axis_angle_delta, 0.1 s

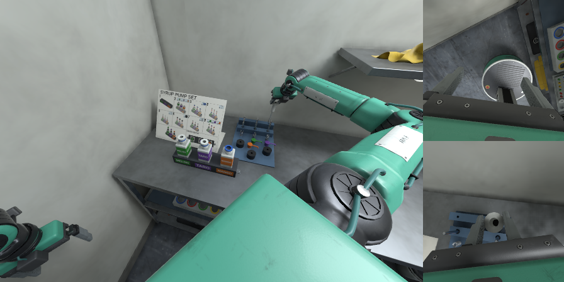R 456 -817 220, 44 -36 -82, -63 -77 0, 35. L 437 231 119, 0 0 -100, 0 -100 0, 110. Base. Head -40 44. Camera 117 -54 631, 55 -46 -70, -64 -77 0

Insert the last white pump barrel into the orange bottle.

right position: 0.1 3.8 2.9; rotation: 0.01 0.01 1.00 6.8; gripper: 3.0
left position: 0.0 0.0 0.0
base: 0.0 0.0 0.0
